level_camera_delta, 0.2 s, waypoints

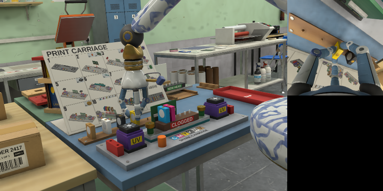R -45 280 870, -2 100 -1, -81 -3 -58, 22, tips 0 -5 145, 22 11 146, -24 13 146. Base. Camera 304, -2 24 97, 100 8 0

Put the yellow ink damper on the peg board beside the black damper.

R500501500500500500485t500510495i477489487m522489488 B501500501
